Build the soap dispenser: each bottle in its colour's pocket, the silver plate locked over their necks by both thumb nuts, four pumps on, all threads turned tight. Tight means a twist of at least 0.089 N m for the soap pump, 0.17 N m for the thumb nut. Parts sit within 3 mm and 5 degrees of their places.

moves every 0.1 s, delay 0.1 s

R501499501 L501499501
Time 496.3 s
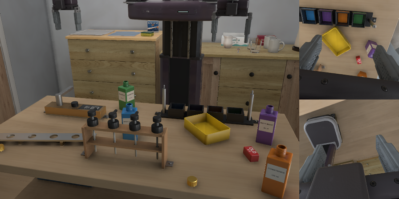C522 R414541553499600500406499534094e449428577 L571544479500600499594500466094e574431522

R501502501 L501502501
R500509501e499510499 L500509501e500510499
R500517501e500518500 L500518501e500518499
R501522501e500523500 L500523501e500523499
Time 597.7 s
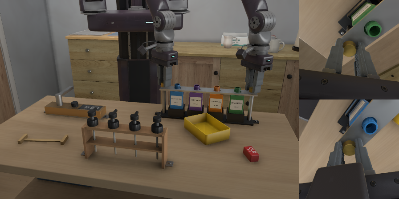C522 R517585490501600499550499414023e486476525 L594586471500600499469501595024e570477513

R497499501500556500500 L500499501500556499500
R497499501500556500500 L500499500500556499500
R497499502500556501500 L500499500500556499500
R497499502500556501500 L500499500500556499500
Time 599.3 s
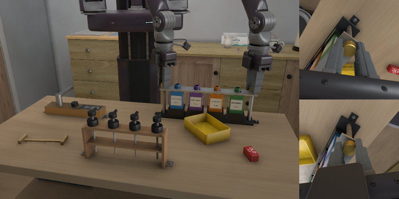C522 R517585489500600499463501593023e486476525 L594586471501600499516499401024e570477513

R499499502500555500500 L498499500500556500500
R499499502500556500500 L498499500500556500500
R499499501500542500500 L499499501500542500500
R499499501500520500500 L499499501500520500500
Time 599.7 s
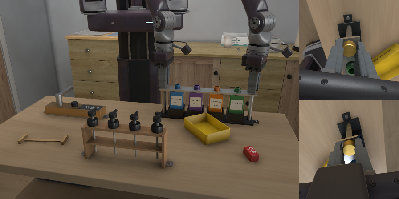C522 R517585490500600499543501590023e486476525 L594586471501600499438500421024e570477513

hold
hold
R499499501500500500510 L499499501500499500510
L499499501500500500509
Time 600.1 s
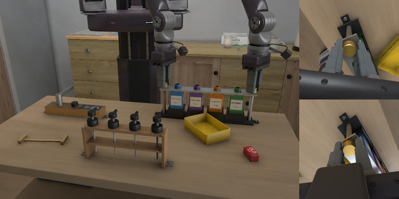C522 R517585490500600499558501581023e486476525 L594586471501600499426500433024e570477513

L499499501500500500500
L499498501
hold
R499499501500485499500 L499498501500486500500
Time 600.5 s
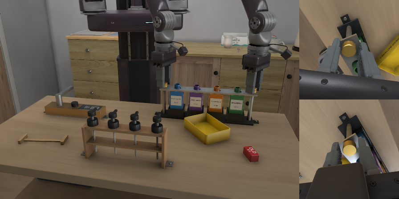C522 R517585490500600499558501581033e486476525 L594586471500600499426500433033e570477513

R499499501500463499500 L499499501500464500500
R499499501500449499500 L499499501500448499500
R499499501500445500500 L499499501500444499500
R499499501500444500500 L499498501500444499500
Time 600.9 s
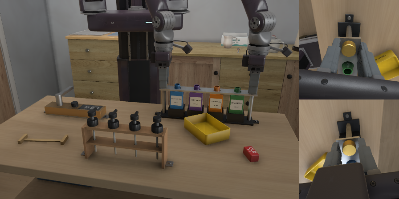C522 R517585490501600500507500600033e486476525 L594586471501600499472500404033e570477513

R499499502500444499500 L499498501500445500500
R499499502501444499500 L499499502501444500500
R499499501501444500500 L499499502501444500500
R499499501500443500500 L499499501500444499500
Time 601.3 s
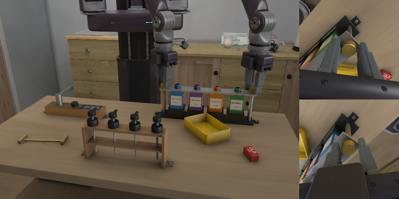C522 R517585490501600501432500573033e486476525 L594586471500600501551500414033e570477513

R499499501500444499500 L499499501500444499500
R499499501500444499500 L499499501500444499500
R499499501500444499500 L499499501500444500500
R499499501500444500500 L498499501500444500500
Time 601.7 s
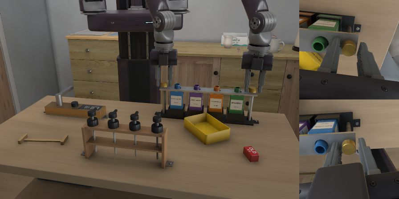C522 R517585490500600501400500500033e486476525 L594586471501600501598500478033e570478513

R499499501500444500500 L499498501501443500500
R499499501500444500500 L499498501501444500500
R499499501501444499500 L499499501500444499500
R499499501501444499500 L499499501500444499500
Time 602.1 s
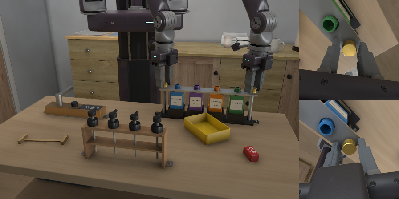C522 R517585490499600501432500426033e487476525 L594586471499600501582500557033e570478513

R498499501500444500500 L499498501500444499500
R498499501499444500500 L499498501500444500500
R499499501500444499500 L499499501500445500500
R499499501500444499500 L499499501500444499500
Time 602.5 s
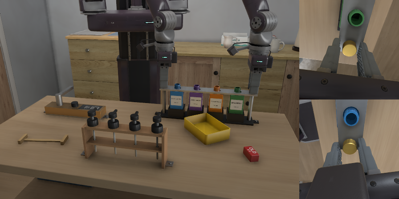C522 R517585490499600500508500400033e487476525 L594586471499600500514500599033e570478513

R499499500500444499500 L499499501500444499500
R499499500500444500500 L499499501500444499500
R499499501500444500500 L499499501500444499500
R500499501500444499500 L499498501500444499500
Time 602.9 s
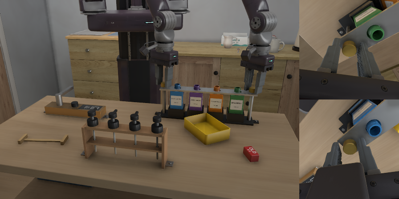C522 R517585490499600499579500438033e487476525 L594586471499600500437500578033e570478513

R499499501500444499500 L499498501500444499500
R499499501500444499500 L499499501500444499500
R499499501500444499500 L499499501500444499500
R499499501500458499500 L499499501500458500500
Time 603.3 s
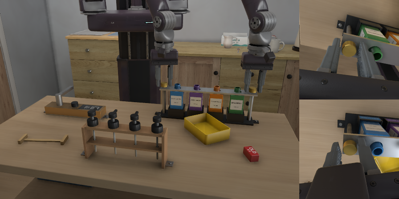C522 R517585490500600499599500515033e487476525 L594586471500600499400500507033e570478513

R499499501500481500500 L499498501500481500500
hold
hold
R499499501500500500485 L499499501500500500486
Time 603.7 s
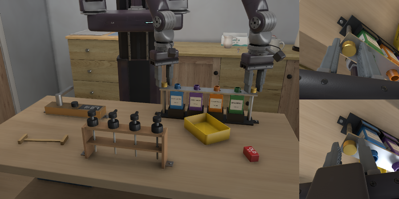C522 R517585490500600499591500542033e486476525 L594586471500600500402500479033e570477513

hold
hold
hold
L499499501500500500494
R498499501500514500500 L499499501500514500500
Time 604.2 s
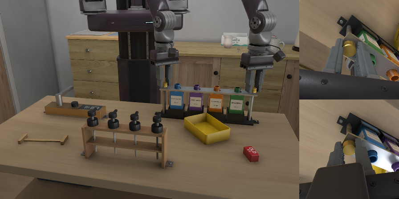C522 R517585490500600499591500542023e487476525 L594586471500600500402500479024e570478513

R498499501500537500500 L499499501500536500500
R498499501500551500500 L499499501500551500500
R498499501500556500500 L499499501500556500500
R498499501500557500500 L499499501500556500500
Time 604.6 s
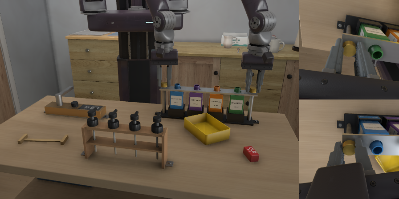C522 R517585490500600499599500489023e487476525 L594586471500600500406500533024e570478513

R498499501500557500500 L500499501500556500500
R498499501500557500500 L500499501500556500500
R498499501500557500500 L500499501500556500500
R498499501500557500500 L500499501500556500500
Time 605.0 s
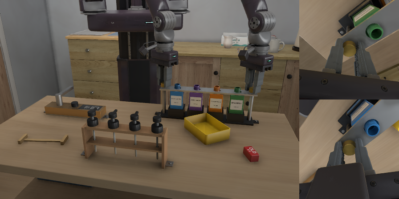C522 R517585490501600499559499420023e487476525 L593586471501600500460501592024e570477513

R497499501500557500500 L500499501500556500500
R497499501500557500500 L500499501500556500500
R497499501500557500500 L500499500500556500500
R497499502500557501500 L500499500500556500500
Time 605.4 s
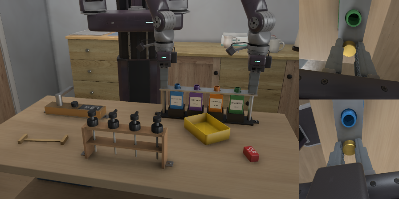C522 R517585489501600499481499402023e487476525 L593586471501600499540500592024e570477513

R497499502500557501500 L500499500500556500500
R497499502500556500500 L500499500500556500500
R498499502500556500500 L500499500500556500500
R498499502500557500500 L500499500500556500500
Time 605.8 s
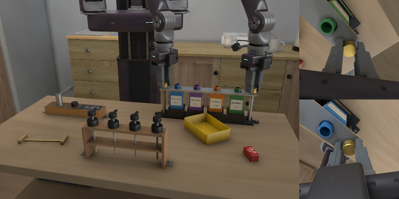C522 R517585489501600499416500446023e486476525 L594586471501600499594500533024e570477513

R498499502501557500500 L500499500500556500500
R498499502501556500500 L499499500500556500500
R498499502501557500500 L499499500500557500500
R498499502500557500500 L499499500500556500500
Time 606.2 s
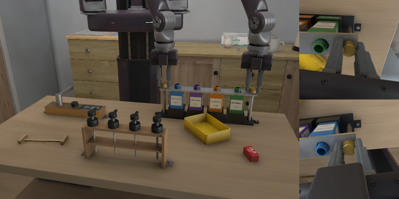C522 R517585489501600499403501526023e487476525 L594586471501600499588499453024e570477513

R498499502500557500500 L499499500500556500500
R498499502501556500500 L499499500500556500500
R499499502500556500500 L498499500500555500500
R499499502500557500500 L498499500500556500500
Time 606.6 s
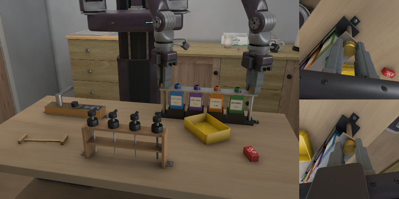C522 R517585489500600499454501589023e487476525 L594586471501600499526499403024e570477513

R499499502500556500500 L498499500500556500500
R499499502500556500500 L498499500500556500500
R499499502500555500500 L498499501500555500500
R499499501500542500500 L498499501500542500500
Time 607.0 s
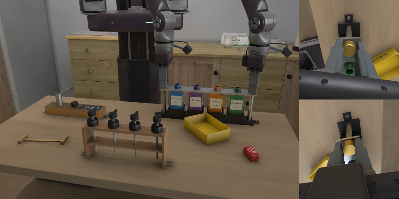C522 R517585490500600499534501594023e487476525 L594586471501600499447499415024e570477513

R499499501500520500500 L498499501500520500500
hold
hold
R499499501500500500510 L499499501500500500510
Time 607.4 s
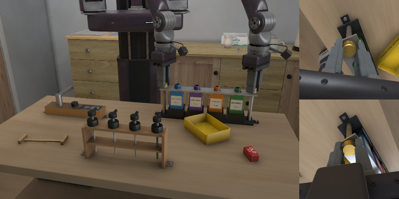C522 R517585490500600499558501581023e487476525 L594586471501600499426500433024e570477513

L499499501500500500509
hold
hold
R499499501500495500500 L499498501500494500500
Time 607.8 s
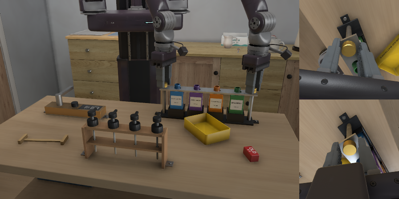C522 R517585490500600499558501581033e487476525 L594586471500600499425500433033e570478513

R499499501500475499500 L499498501500474500500
R499499501500455499500 L499499501500455499500
R499499502500446499500 L499499501500446499500
R499499501500444500500 L499499501500445500500
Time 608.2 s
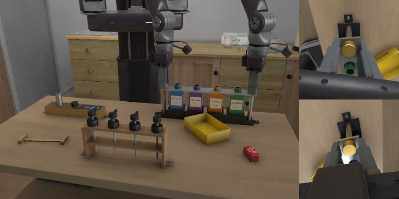C522 R517585490501600499518501598033e486476525 L594586471501600499462500408033e570478513

R499499501500443500500 L499498501500444500500
R499499501501444499500 L499499501501444499500
R499499502501444499500 L499499501501444499500
R498499501500444499500 L499499501500444500500
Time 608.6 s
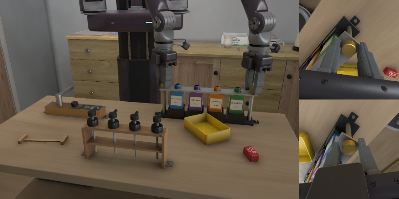C522 R517585490501600501440500580033e486476524 L594586471501600500541500409033e570478513

R499499501500443500500 L499498502500443500500
R499499501500444500500 L499498502500444499500
R499500502500445499500 L499499501500445499500
R498500502500444499500 L499499501500444500500
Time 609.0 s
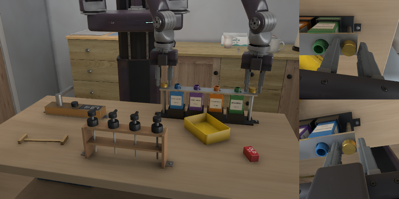C522 R517585490500600501400500510033e486476524 L594586471501600501595499469033e570478513

R499499501500444500500 L499499501500444500500
R499499501500444500500 L499499501501444500500
R499499501500444500500 L498499501501444500500
R499499501500444500500 L499498501500444499500
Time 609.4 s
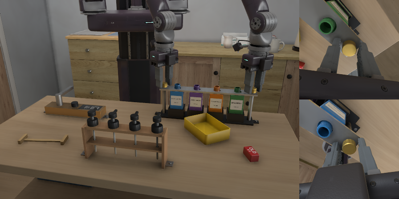C522 R517585490500600501425500434033e487476524 L594586471499600501588500548033e570479513

R499499501500444500500 L499498501500444499500
R498499501501444499500 L499499501500444500500
R499499501501444499500 L499499501500444500500
R499499500500445499500 L499499501500444499500
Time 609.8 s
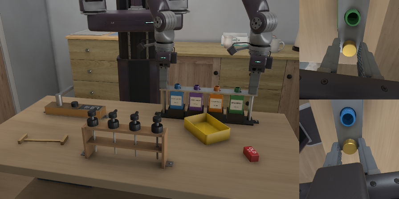C522 R517585490499600501498501400033e487476525 L594586471499600501524500597033e570478513

R499499501499444499500 L499499501500444499500
R499499501500444500500 L499498501500445499500
R499499501500443500500 L499498501500444499500
R499499501500444499500 L499499501500444499500
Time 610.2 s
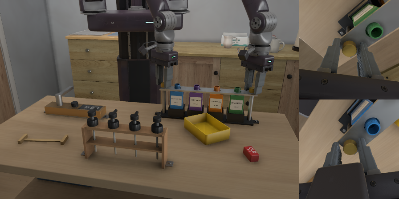C522 R517585490499600500572501430033e487476525 L594586471499600500446500584033e570478513

R499499501500444499500 L499499501500444499500
R499499501500444499500 L499498501500444499500
R499499501500444499500 L499498501500444499500
R499499501500450499500 L499499501500449500500
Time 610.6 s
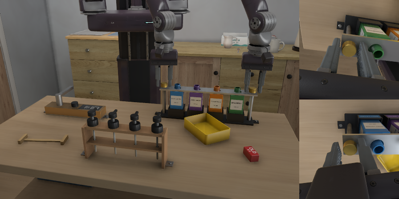C522 R517585490500600499600500505033e487476525 L594586471500600499401500517033e570478513

R500499501500469499500 L499499501500469500500
L499499501500489500500
R499499501500498500500
hold
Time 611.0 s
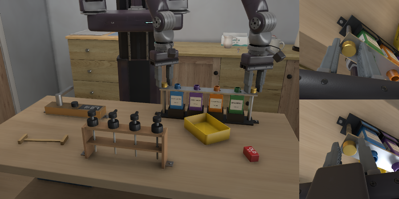C522 R517585490501600499591500542033e487476525 L594586471500600500402500479033e570478513

hold
R499499501500501500485 L499498501500500499486
hold
hold
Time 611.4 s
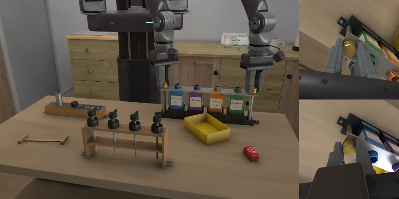C522 R517585490500600500591500542023e487476525 L594586471500600500402500479024e570478513

hold
R499499500499505500500 L499499501500505500494
R499499500499525500500 L499499501500525500500
R499499500500545500500 L499499501500545500500
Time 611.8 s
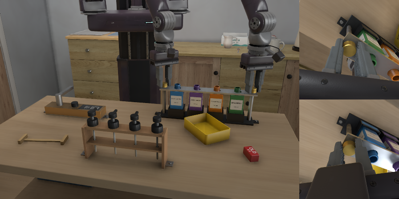C522 R517585490500600499594500535023e487476525 L594586471500600500401500486024e570478513

R498499500500554500500 L499499501500554500500
R498499500500556500500 L499499501500556500500
R498499500500557500500 L499499501500557500500
R498499500500557500500 L500499501500557500500
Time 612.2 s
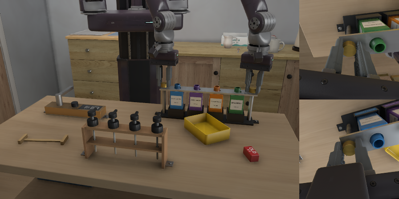C522 R517585490501600499591499460023e487476525 L594586471501600499420501560024e570478513

R497499501500557500500 L500499501500556500500
R497499501500556500500 L500499501500555500500
R497499501500557500500 L500499501500556500500
R497499501500556500500 L500499501500556500500
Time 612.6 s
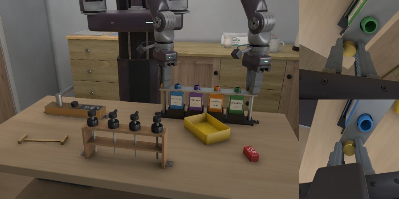C522 R517585490501600499532499405023e487476525 L593586471501600499490501599024e570478513

R497499501500556500500 L500499500500556500500
R497499502500557500500e498504503 L500499500500556500500e503500497
R497499502500557500500 L500499500500556500500
R497499502500557500500 L500499500500556500500
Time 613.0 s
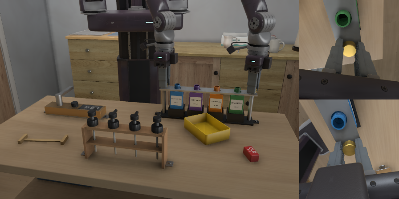C522 R517585489501600499452499412023e486476525 L594586471501600499566500575024e570477513

R497499502501556500500 L500499500500556499500
R497499503501557500500 L500499500500556499500
R497499503501557500500 L500499500500556499500
R498499503501556500500 L499499500500556500500
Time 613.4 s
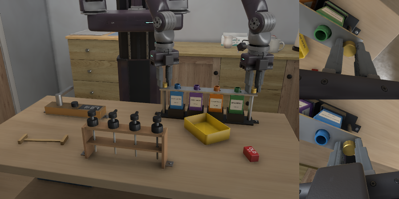C522 R517586489500600499403500475023e486477525 L594586471500600499600500503024e570477513

R498499503500556500500 L499499500500556500500
R498499503500557500500 L499499500500556500500
R498499503500557500500 L499499500500556500500
R499499503500557499500 L499499500500556500500
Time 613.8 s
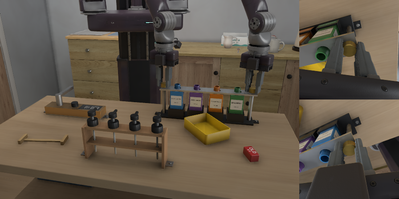C522 R517586489500600499416501554023e486477525 L594586471501600499570499429024e570477513

R499499503500556499500 L499499500500556500500
R499499502500556499500 L499499500500556500500
R499499502500556499500 L498499500500556500500
R499499502500556500500 L498499500500556500500
